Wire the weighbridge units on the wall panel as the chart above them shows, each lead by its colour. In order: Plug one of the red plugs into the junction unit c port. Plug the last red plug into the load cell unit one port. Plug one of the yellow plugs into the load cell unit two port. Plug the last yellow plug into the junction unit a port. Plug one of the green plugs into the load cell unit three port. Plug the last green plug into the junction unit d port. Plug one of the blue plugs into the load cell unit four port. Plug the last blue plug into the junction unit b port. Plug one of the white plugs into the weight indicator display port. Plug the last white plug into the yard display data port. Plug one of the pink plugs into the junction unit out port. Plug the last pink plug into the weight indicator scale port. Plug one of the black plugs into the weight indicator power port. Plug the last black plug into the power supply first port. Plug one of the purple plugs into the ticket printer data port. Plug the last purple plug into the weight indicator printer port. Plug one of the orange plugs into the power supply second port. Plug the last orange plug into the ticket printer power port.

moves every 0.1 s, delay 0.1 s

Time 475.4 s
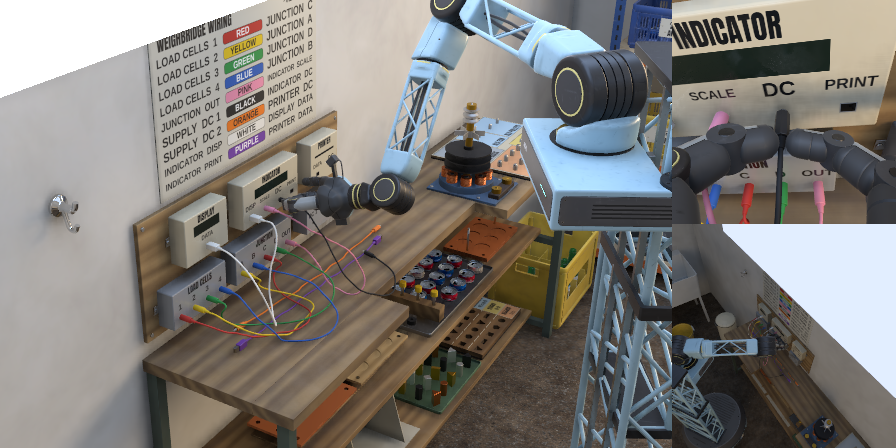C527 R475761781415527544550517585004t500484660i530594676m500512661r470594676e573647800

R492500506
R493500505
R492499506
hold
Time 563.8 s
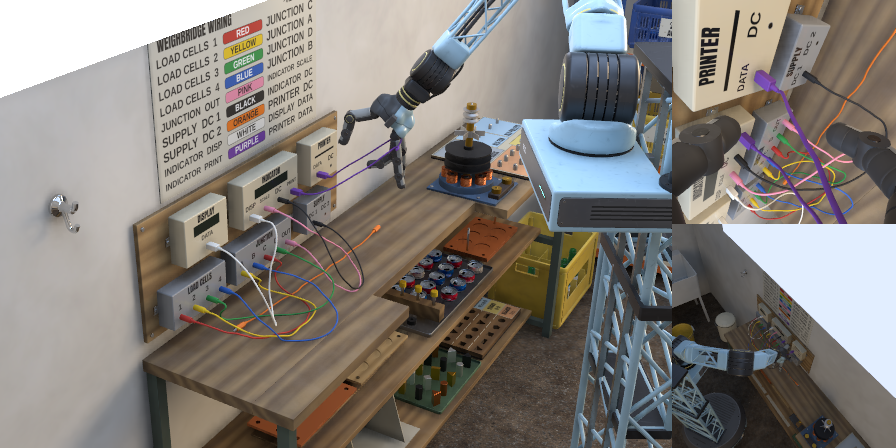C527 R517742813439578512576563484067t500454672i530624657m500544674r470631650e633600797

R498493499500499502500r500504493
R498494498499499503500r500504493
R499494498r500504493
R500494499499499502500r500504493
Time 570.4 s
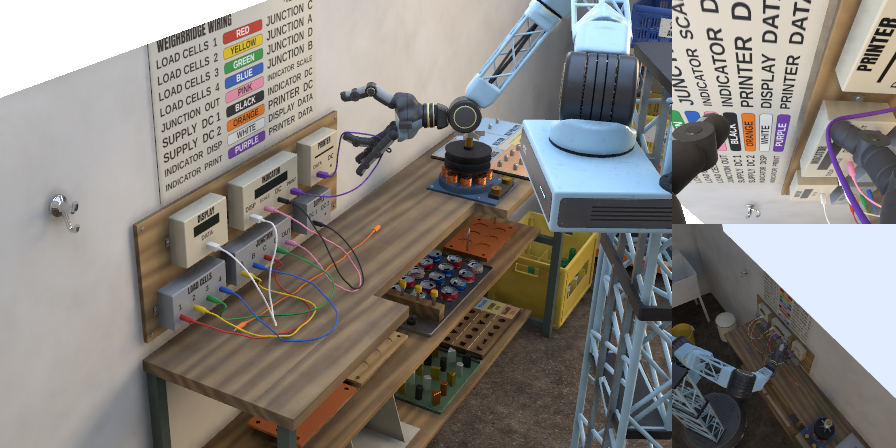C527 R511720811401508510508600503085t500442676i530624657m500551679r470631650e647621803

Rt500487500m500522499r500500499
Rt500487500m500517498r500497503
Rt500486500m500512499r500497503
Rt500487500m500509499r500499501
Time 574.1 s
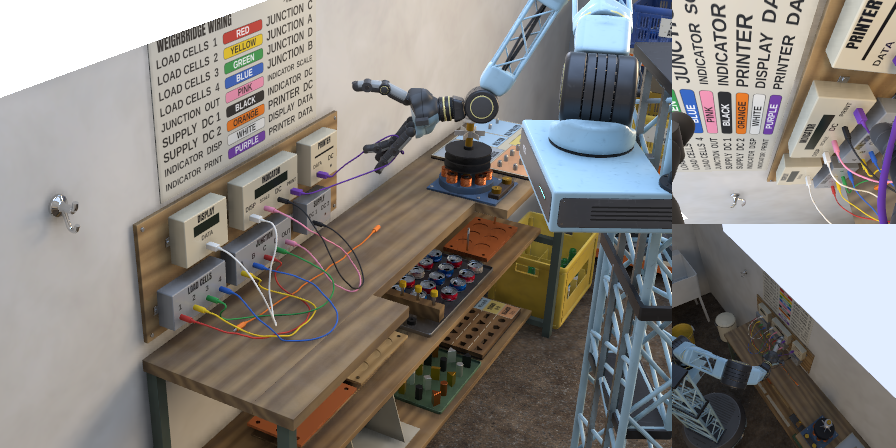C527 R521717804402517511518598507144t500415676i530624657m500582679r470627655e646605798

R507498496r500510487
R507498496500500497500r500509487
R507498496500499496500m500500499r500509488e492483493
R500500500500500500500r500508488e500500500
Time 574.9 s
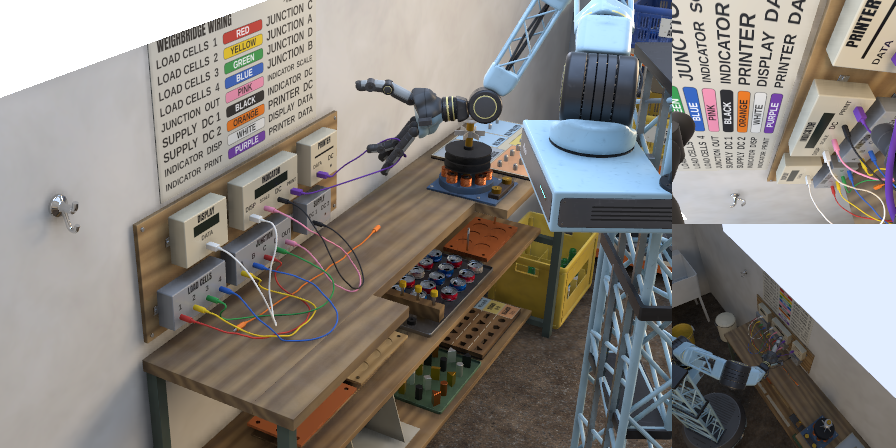C527 R522716803402517512518598507144t500415676i530624657m500583677r470633648e647605797

Rm500499501r500505492
Rr500504493
R502500499r500504493e495493498
R504499497500500498500r500504493e490487496
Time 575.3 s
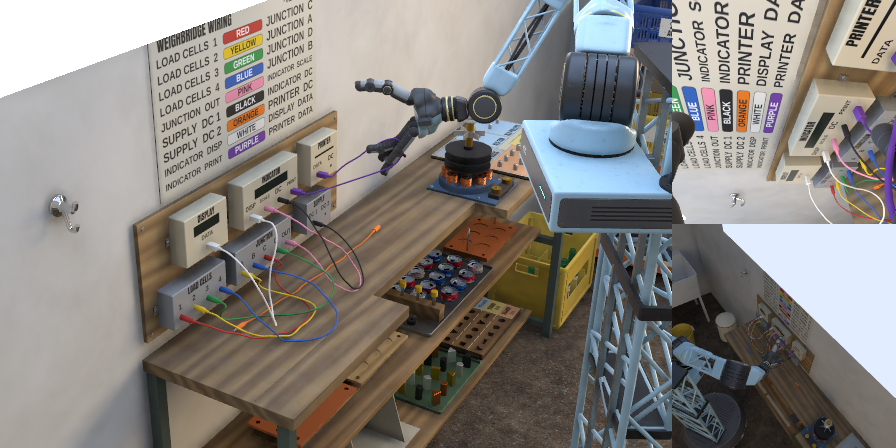C527 R522716803402517512518598507144t500415676i530624657m500583678r470633649e647604797

R505498496501500497500r500504493e487483494
R506498496r500504493e487483494
R507498497500499497500r500505492e491484493
R508498496500499496500r500505492
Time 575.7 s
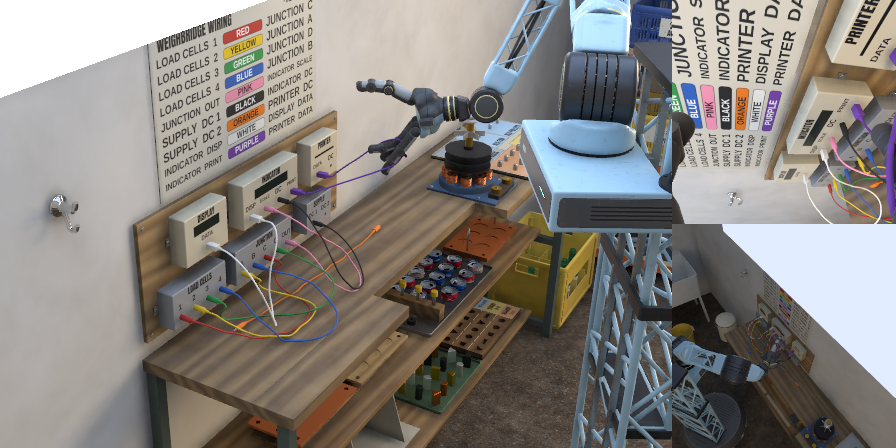C527 R524716802402518512519598508144t500415676i530624657m500583678r470630651e642601796

R508498496r500506491
R508497496500500496500r500507490
R508497496500500495500m500498501r500508489
R509497496r500508488
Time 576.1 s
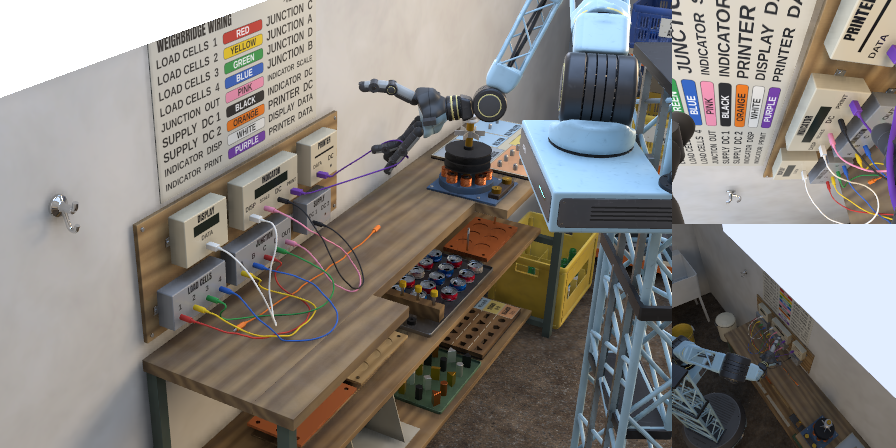C527 R525716801403519512520598509145t500415676i530624657m500583678r470629653e642599795

R509498495500499495500r500509488
R510498495500499494500r500509487
R510497496r500510487
R500499500500500501500m500496501r500510486
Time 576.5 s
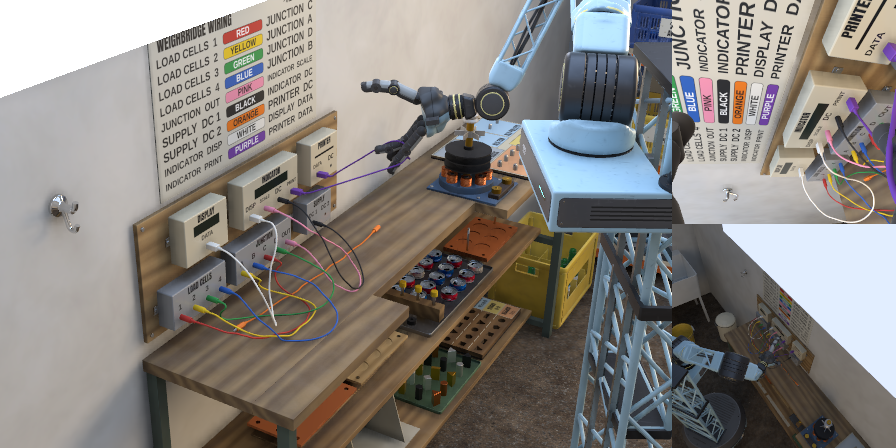C527 R527715800403521512522597510146t500415676i530624657m500584678r470629653e642597794

Rr500510486
Rm500495501r500509487
Rr500507489
Rr500507490
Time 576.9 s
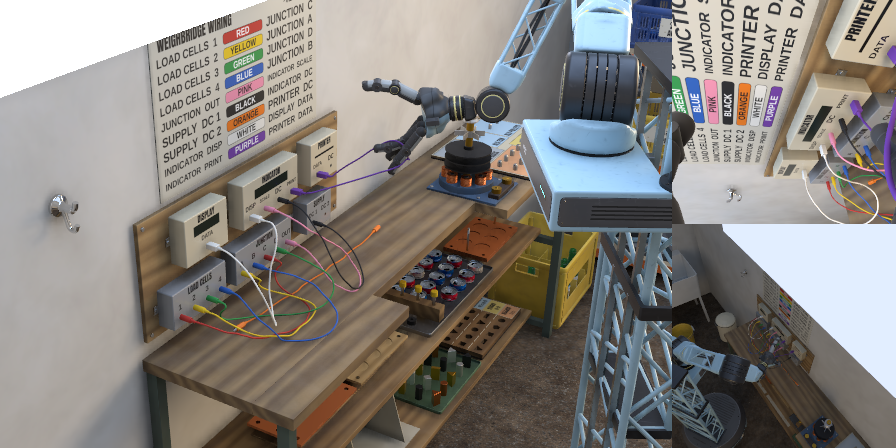C527 R526715800402518512519598510144t500415676i530624657m500582678r470632649e643599795

Rr500506490
Rr500506491
Rr500506491
Rr500505491
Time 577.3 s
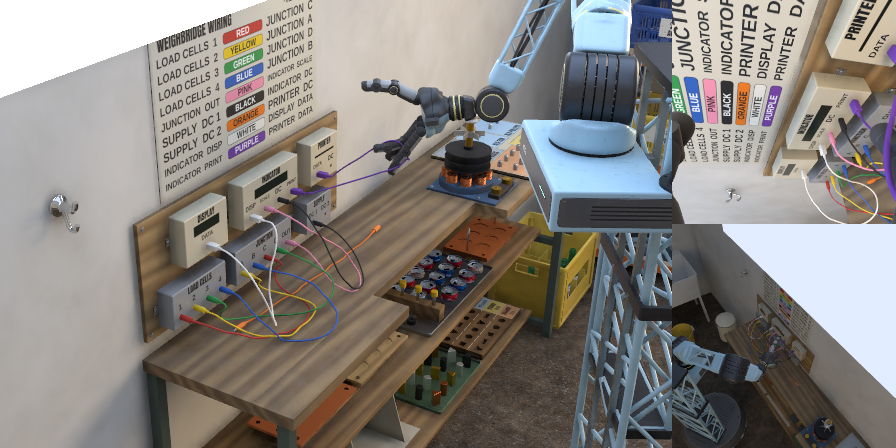C527 R526715800402518512519598510143t500415676i530624657m500582678r470633649e643598795

R503498498m500498501r500505492
R505497498r500505492
R506496497499500498500r500505492
R507496497r500505492
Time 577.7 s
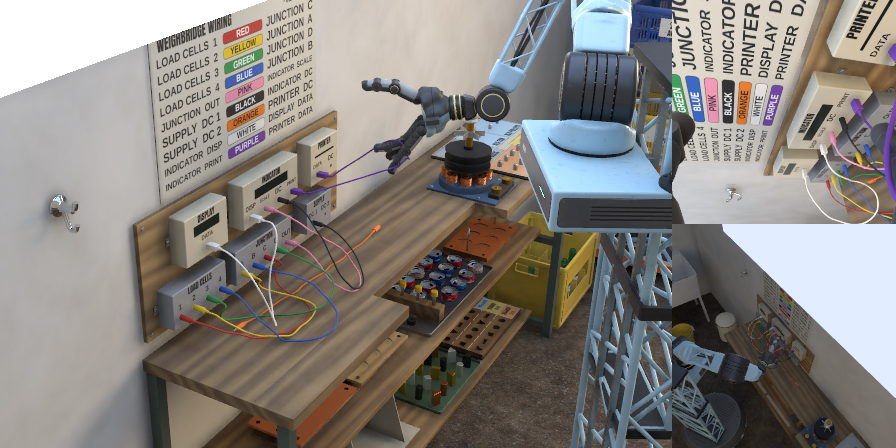C527 R527715800402518512519598510144t500415676i530624657m500583678r470632650e643598794

R508496498r500506491e496486492
R509495498r500506491e491483491
R509495497r500507490e488480490
R509494497r500507489e489480490
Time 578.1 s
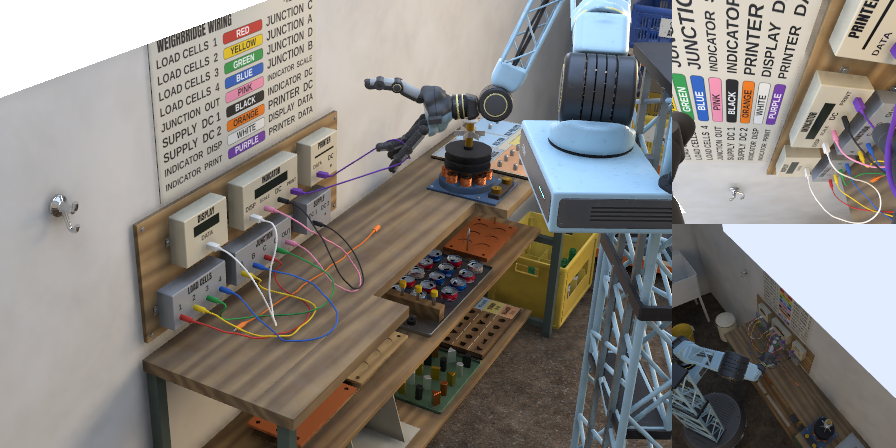C527 R528713799402517512518598509145t500416676i530624657m500584678r470630652e642596793

R510495497m500495501r500508489e493481490
R510494497m500494501r500508488
R511494496m500492502r500508488
R502499499500500500500r500509488
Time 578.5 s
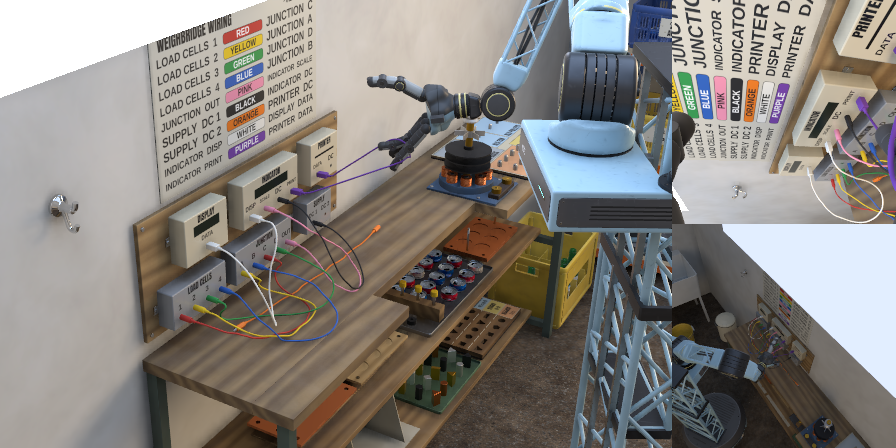C527 R529712799402516512517598510148t500415676i530624657m500586677r470629652e640594793

Rm500490503r500509487
Rm500490503r500509487
Rm500491502r500508488
Rr500508488
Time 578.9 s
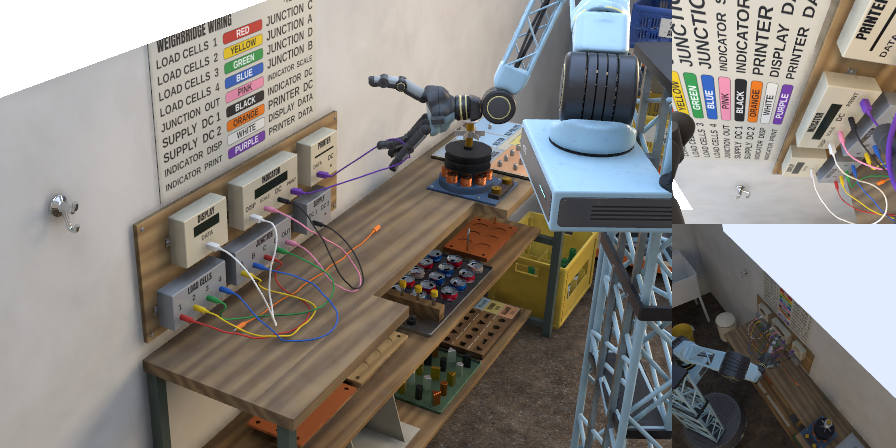C527 R529712799402513512514598510146t500415676i530624657m500584677r470631651e641597794

Rr500508488
Rm500500501r500494506
Rt500499500i500498502r500492508
Rt500497500i500490509m500502501r500486512
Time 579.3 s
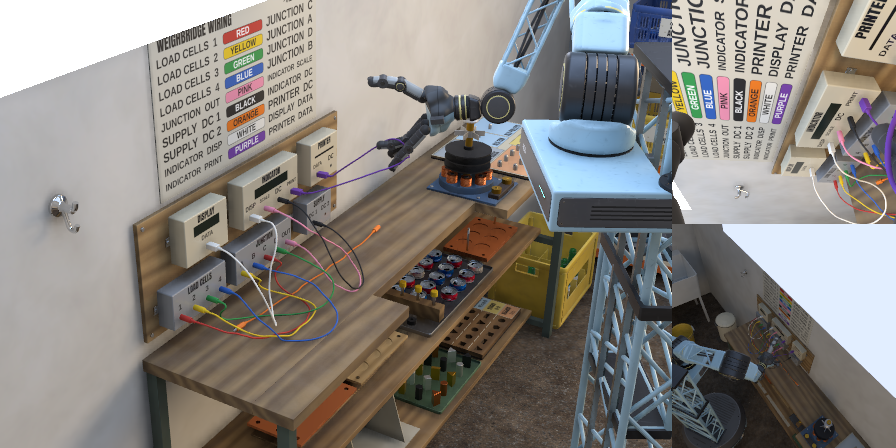C527 R529712799402514512515598510145t500415676i530624657m500584677r470627654e641596794

Rt500494500i500478516m500504501r500477516
Rt500493500i500470518m500505500r500478514
Ri500475514m500504500r500478511
Ri500485507r500489504
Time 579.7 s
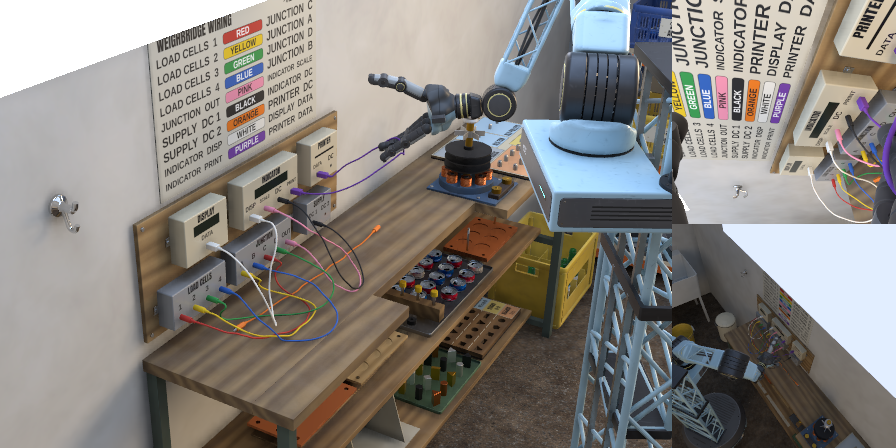C527 R530712799402515512517598510152t500408676i530600674m500589678r470598676e640595793

hold
hold
hold
hold
R501499498500500499500
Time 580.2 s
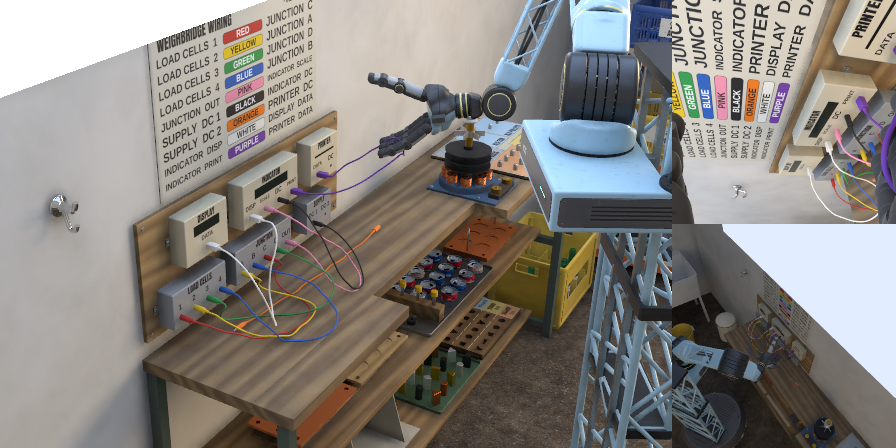C527 R530712799402516512517598510152t500407676i530591678m500591678r470591678e640594793

R502499497501500497500
R503499495501500496500
R503498495501500495500m500499501
R504498495501500495500
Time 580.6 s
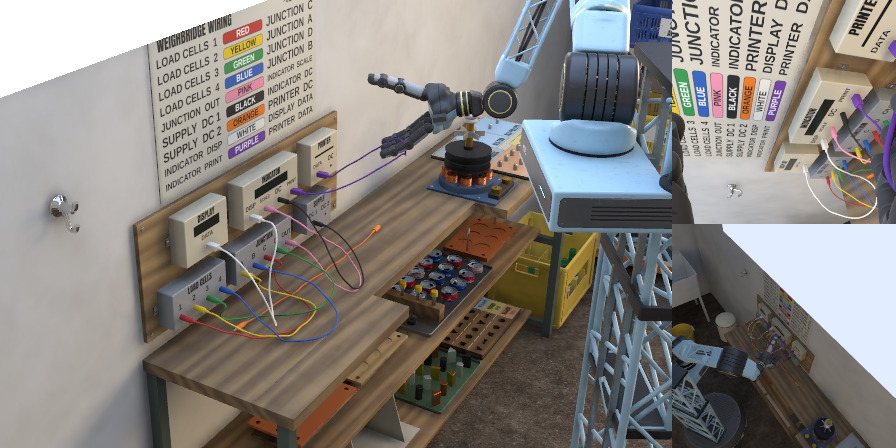C527 R530712797403519512521597510152t500407676i530591678m500591678r470591678e639592791

R504498495501500495500
R504499495501500495500
R504499495501500495500
R504498495501500494500
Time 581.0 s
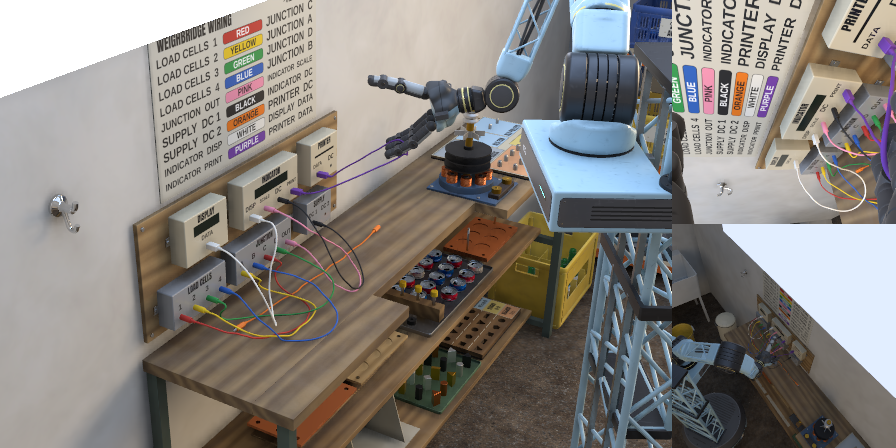C527 R532712796404525513527596512152t500407676i530591678m500591678r470590678e638587788

R504498495501500494500m500498501
R504498494501500495500
R504499495501500495500
R504498496501500495500m500499500
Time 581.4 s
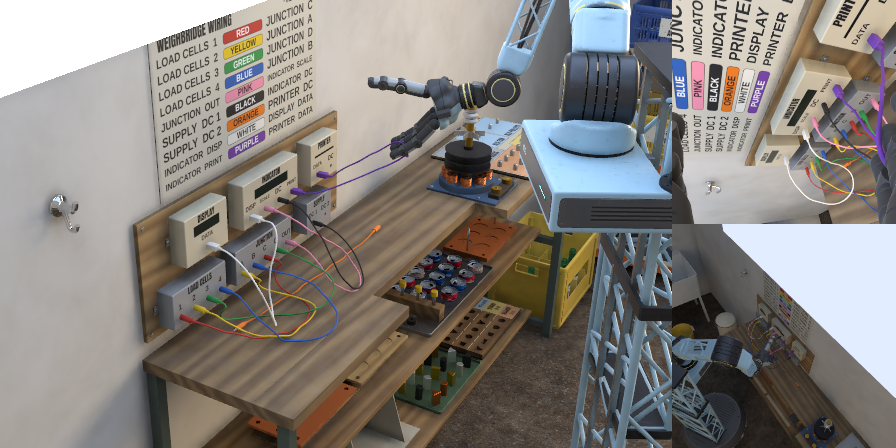C527 R533711794406531513533593514152t500407676i530591678m500590679r470590678e636581784

R504498495501500495500
R503498494501500495500
R503499495501500495500
R503499496501500495500
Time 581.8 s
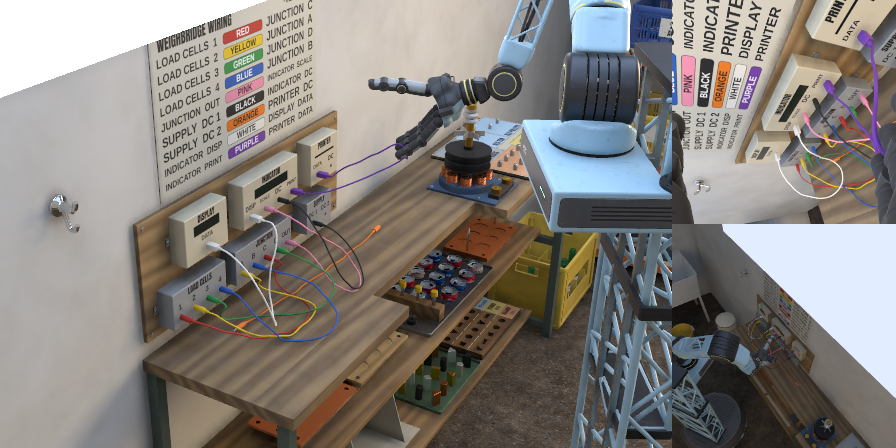C527 R535711792408537514539591515152t500407676i530591678m500590679r470590678e634576780

R503499495501500495500m500500499
R503498495501500495500m500501499
R504499495501500494500
R504499495501500495500
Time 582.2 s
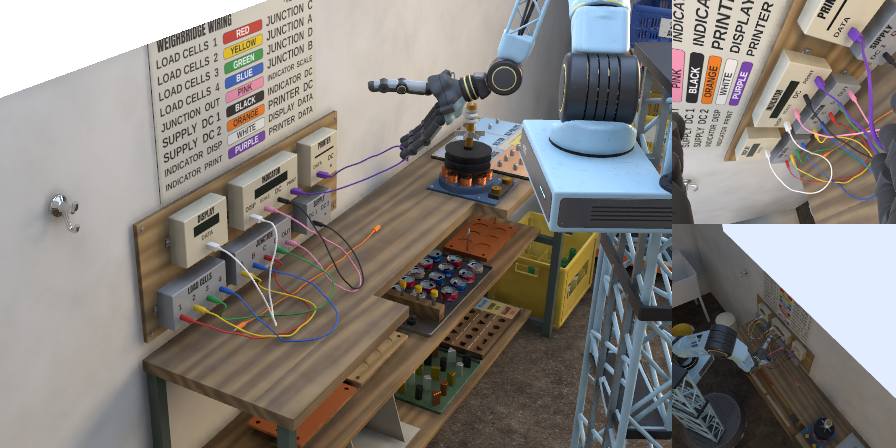C527 R536711790411543515545588516152t500407676i530591678m500590678r470590678e632572776

R503499496501500495500
R502499497r500501499
R501499498500500498500
Rm500500501
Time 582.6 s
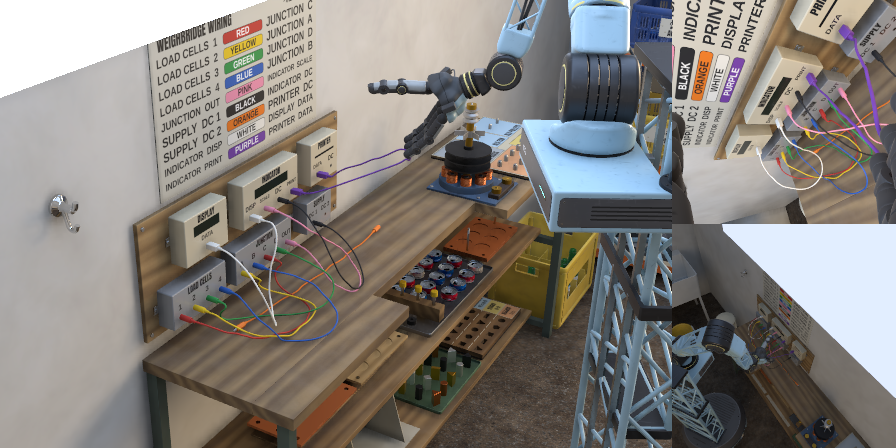C527 R537710789413547515549585517152t500407676i530591678m500591678r470589679e630568772

hold
Rr500503499
hold
R501499500500500499500r500503499
R502498502501500497500r500503499
R503497503501500495500
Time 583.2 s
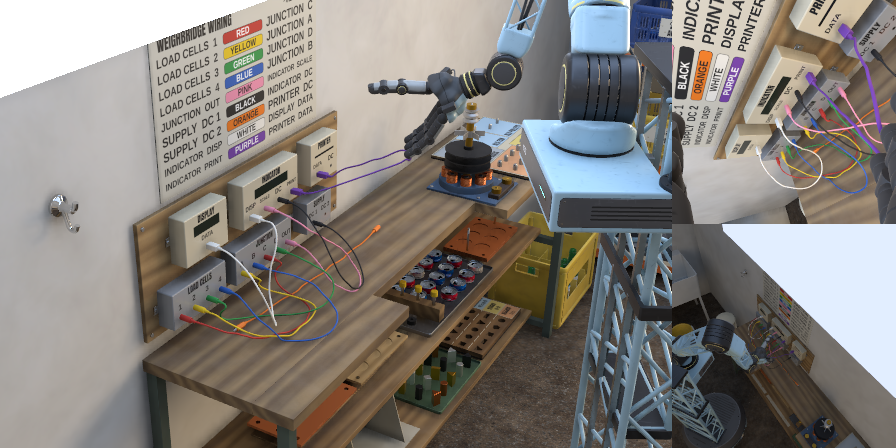C527 R537710789413547515549585517152t500407676i530591678m500591678r470590678e630567772

R503497503501500494500m500499500
R503496504502500494500r500504499
R503496504502500494500r500501500
R502497504502500495500r500499501
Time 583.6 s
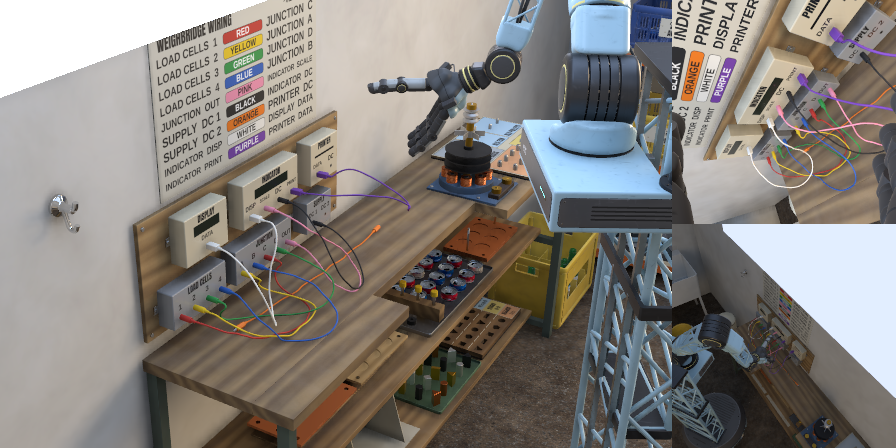C527 R538709790417553516555581519152t500407676i530591678m500590678r470592677e628563767

R502497504501500495500r500498501
R502497504501500495500
R502496504502500495500r500499500
R502497503502500495500
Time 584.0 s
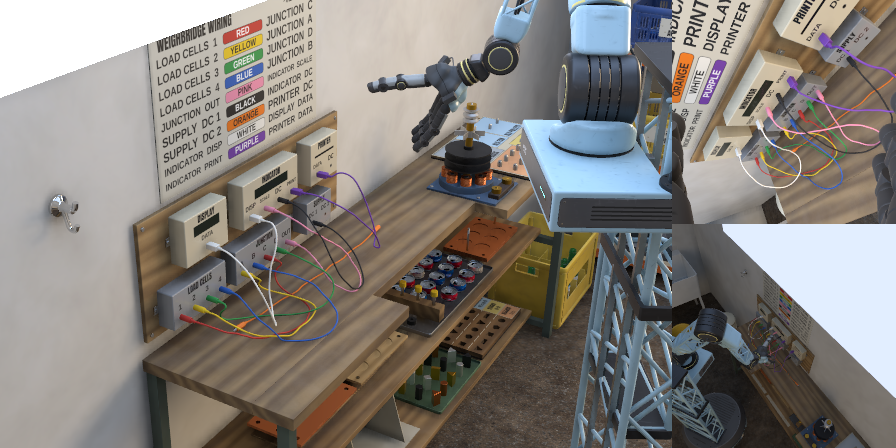C527 R539708792420558517561577521152t500407676i530591678m500590678r470592678e626559762

R502497504502500495500
R502497504501500495500
R502497504501500495500
R502497504502500495500
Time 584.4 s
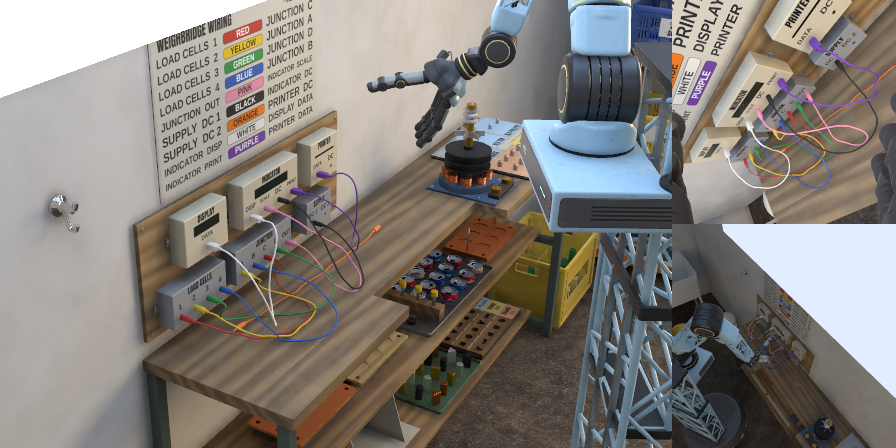C527 R540707793425563519566572522152t500407676i530591678m500590678r470591678e624556758

R502497504502500495500
R501498503501500496500
hold
R501500500
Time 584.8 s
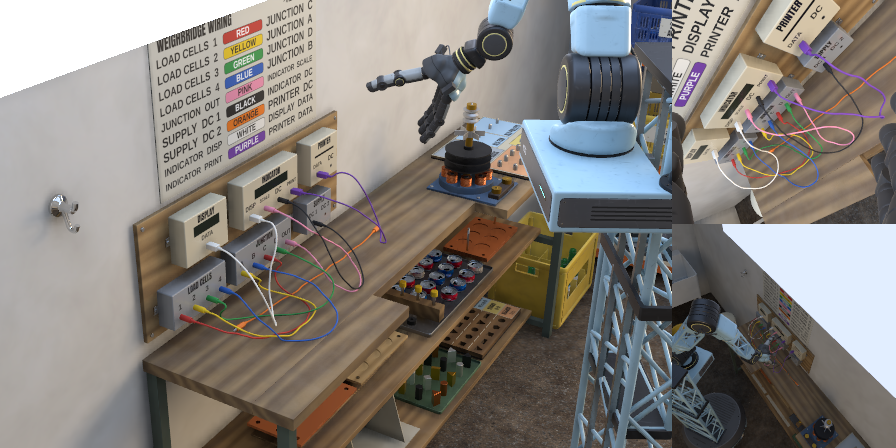C527 R541706795429567520570567524152t500407676i530591678m500590678r470591678e623553754

hold
hold
hold
hold
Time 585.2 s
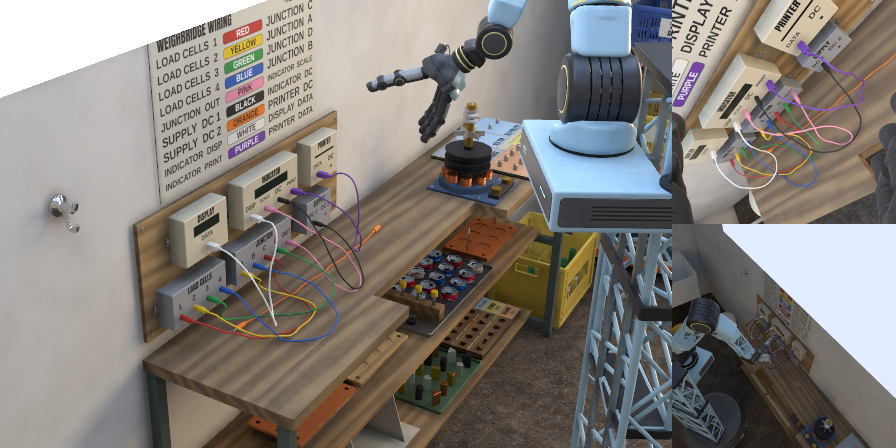C527 R541706795429568520570567524152t500407676i530591678m500590678r470591678e623553753

hold
hold
hold
hold
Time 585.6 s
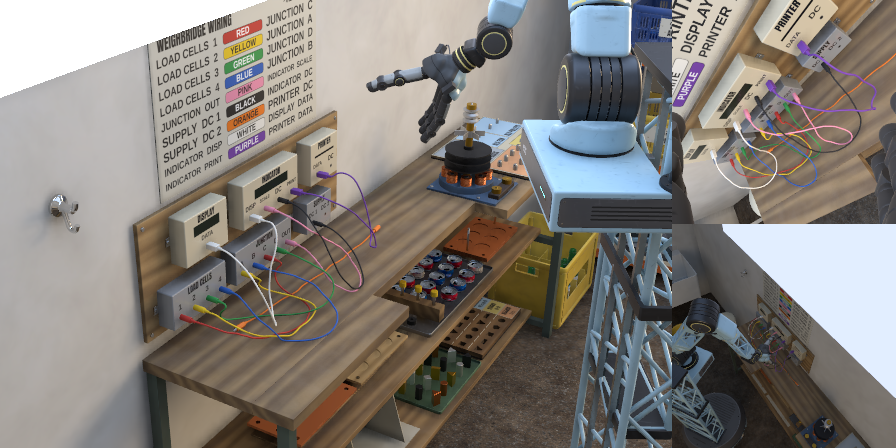C527 R541706795429568520570567524152t500407676i530591678m500590678r470591678e623553753

hold
hold
hold
hold
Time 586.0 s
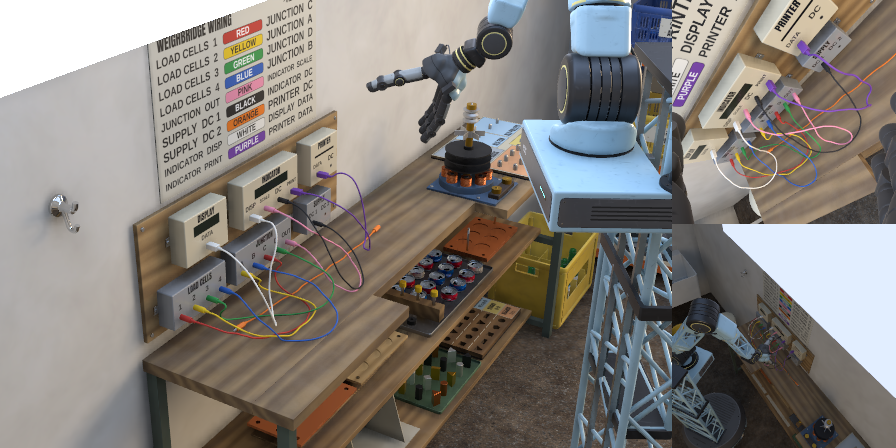C527 R541706795429568520570567524152t500407676i530591678m500590678r470591678e623553753

hold
hold
hold
hold
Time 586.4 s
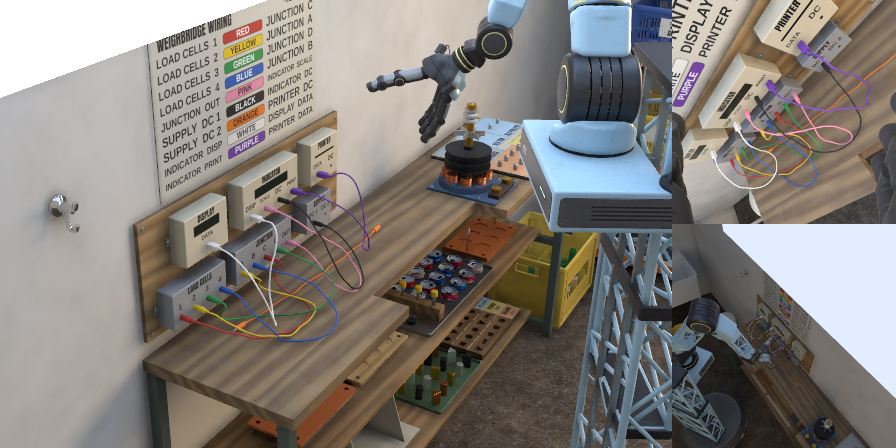C527 R541706795429568520570567524152t500407676i530591678m500590678r470591678e623553753

hold
hold
hold
R499500500
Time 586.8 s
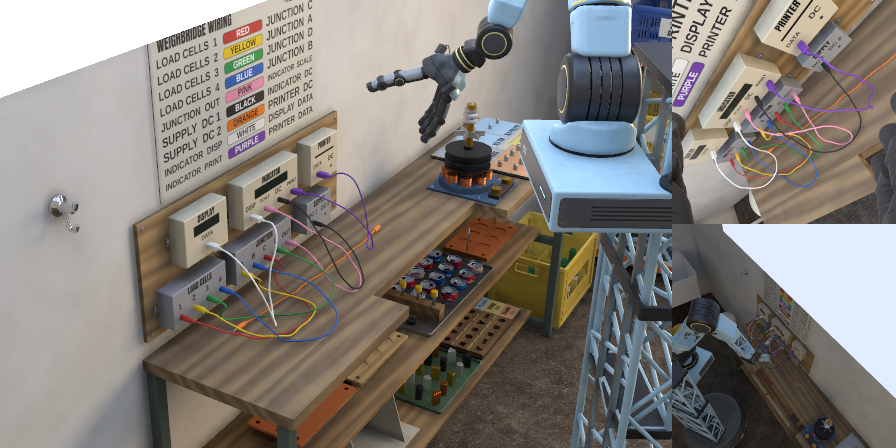C527 R541706795429568520570567524152t500407676i530591678m500590678r470591678e623553753

R493505499
R487510498
R483513497
R483512497
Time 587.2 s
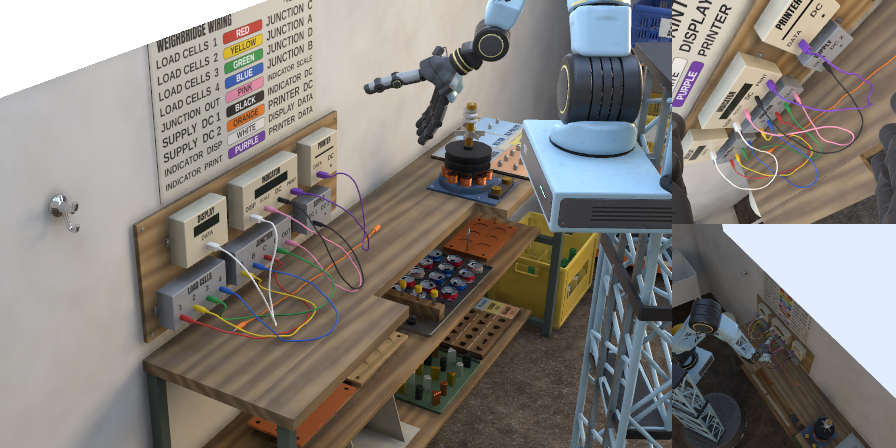C527 R539708795429568520570567524152t500407676i530591678m500590678r470591678e621554756

R483512496
R483512497
R482513497
R483513498
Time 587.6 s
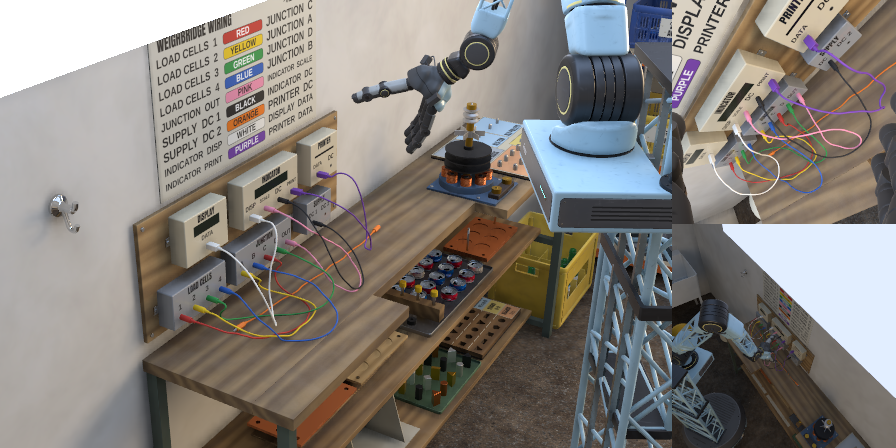C527 R532713793429568520570567524152t500407676i530591678m500590678r470591678e615558761

R483513497
R483513496
R483513496
R483513497501501499500
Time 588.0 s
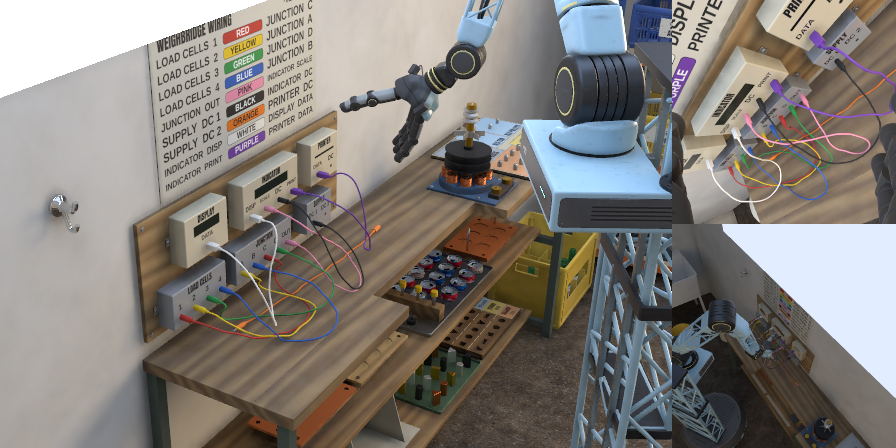C527 R525719792429567520570567524152t500407676i530591678m500590678r470591678e608563765

R483512498
R483512497
R484512497500500500500
R484512497
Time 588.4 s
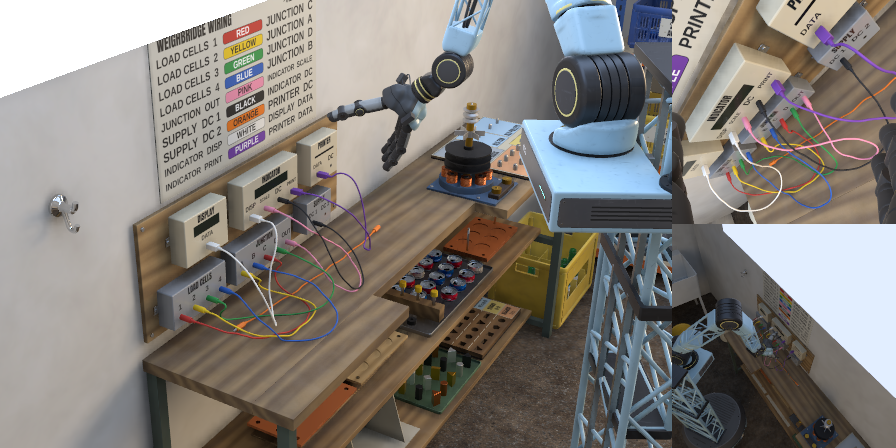C527 R518724791429568521571566524152t500407676i530591678m500590678r470591678e599567768

R484512497501500500500t500503501i500497501m500499500r500498501
R485512497502499500500t500501500i500498500r500498500
R486512497503499500500t500502501i500498501r500498501
R486511498504499500500t500508503i500496502m500496502r500496502
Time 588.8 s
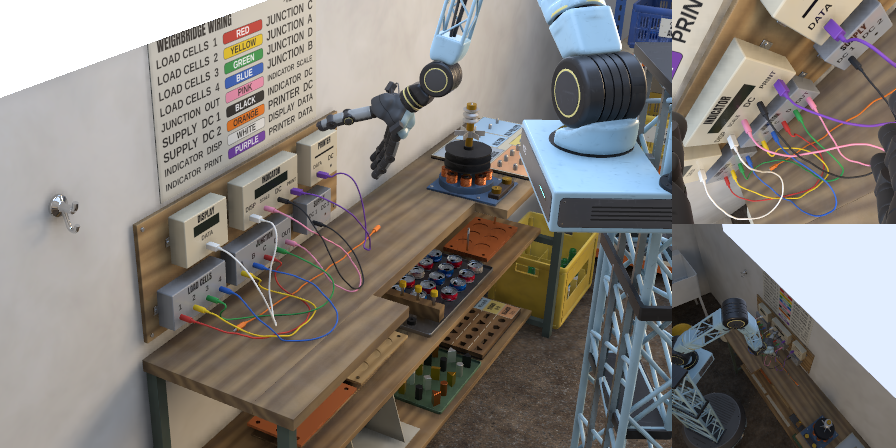C527 R511729790429568521571566525152t500409677i530589678m500589678r470589679e592572771

R487511497505499499500t500502500i500498500m500498500r500498500
R488510497507498499500t500504498i500494499m500495499r500495499
R489509497510497499500t500504498i500493499m500493499r500493499
R490509498513496499500t500508498i500491499m500491499r500491499
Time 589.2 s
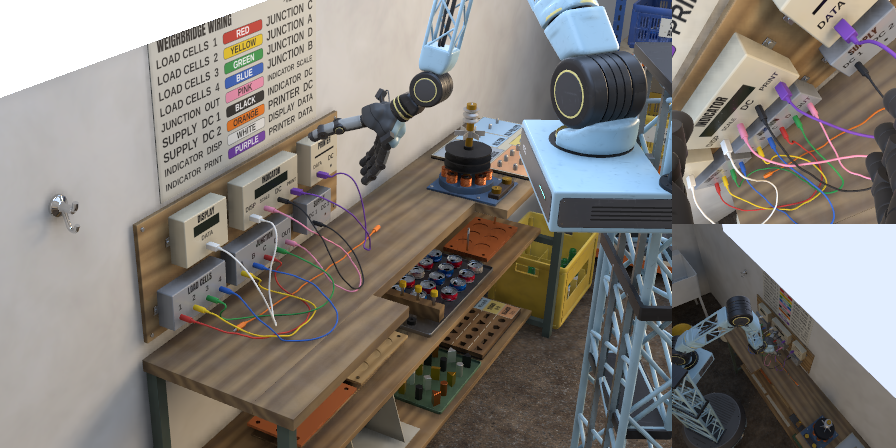C527 R506733789429566524570564531149t500414678i530585679m500585679r470585679e583576771

R490510498515495499500t500509499i500491499m500490499r500490499
R491510498517494499500t500508499i500490499m500489499r500490499e461515490
R491511497519494498500t500507500i500490500m500489500r500490500e459518489
R490511497519494498500t500506500i500489500m500489500r500490500e461520490
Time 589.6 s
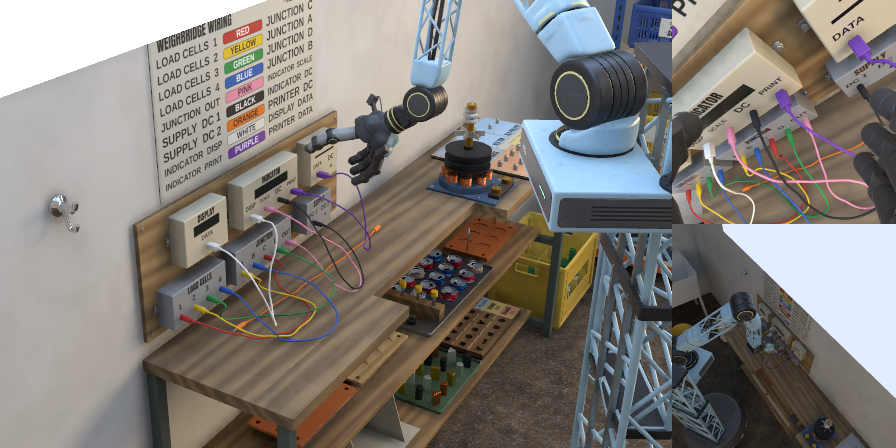C527 R502737789428562531568555548127t500423676i530573678m500573678r470573678e570581768

R490511498519495499500t500507500i500489500m500489500r500489500
R490510498519494499500t500508500i500488500m500489500r500488500
R490511498519494499500t500508500i500488500m500489500r500488500
R490511498519494499500t500509500i500488500m500489500r500488500
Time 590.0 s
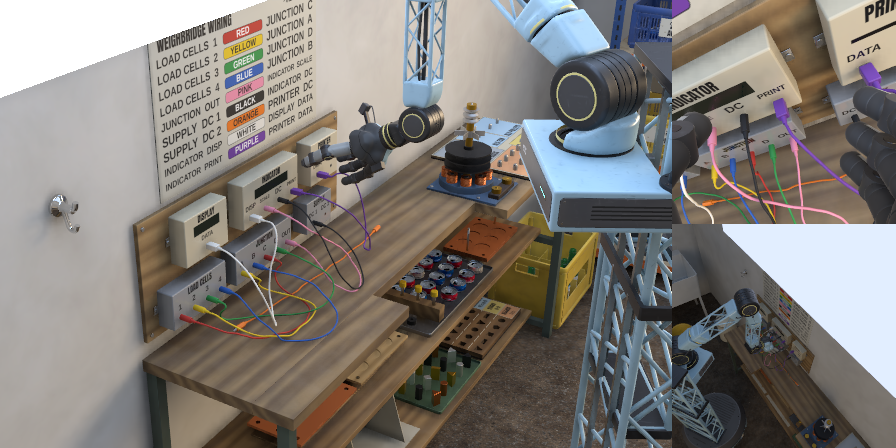C527 R498741788426554540564539567106t500430676i530560678m500560678r470560678e556589764

R490511498519494499500t500509500i500488500m500488500r500489500
R490511499518495499500t500510500i500488500m500488500r500489500
R490511498518495499500t500510500i500488500m500488500r500488500
R491511498517495499500t500511500i500488500m500488500r500488500
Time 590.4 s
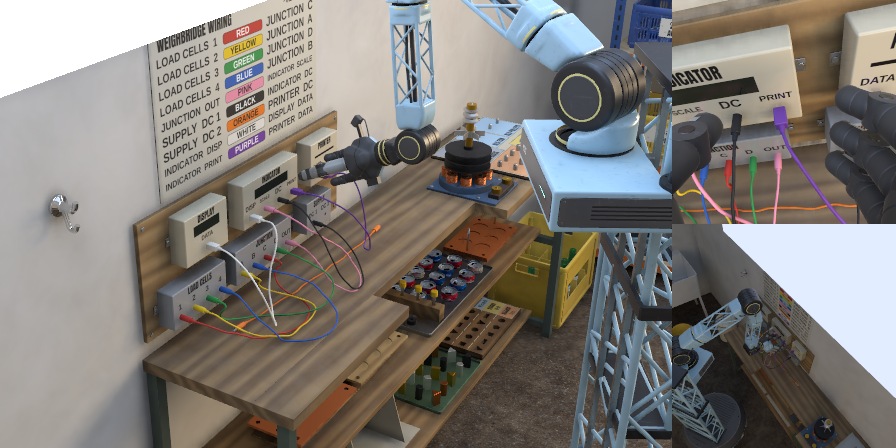C527 R493745788423544546558518580083t500439676i530546678m500546678r470547678e544600762

R493509498514495500500t500510500i500488500m500488500r500488500
R495506499510497500500t500510500i500488500m500488500r500488500e483519492
R498503500506499500500t500511500i500488500m500488500r500488500e490510495
Rt500512500i500490500m500489500r500489500
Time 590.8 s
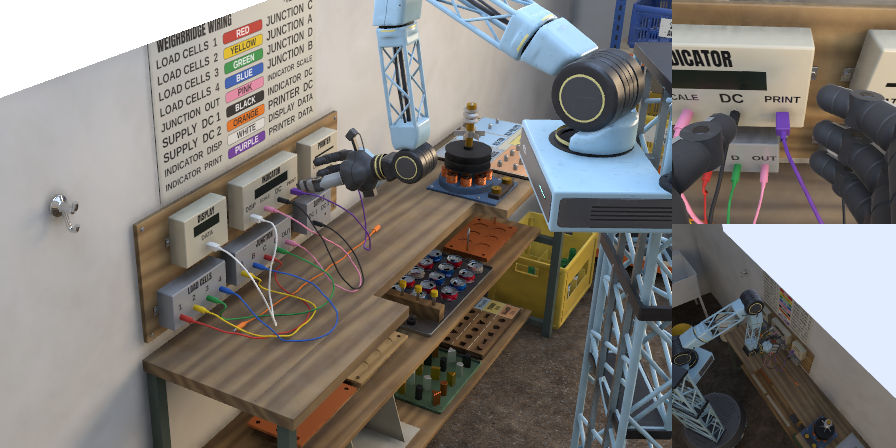C527 R490749787420535549553501585058t500451676i530532678m500532678r470533678e535610759

Rt500512500i500495500m500495500r500495500
Rt500512500i500497500m500496500r500496500
Rt500512499
Rt500513499
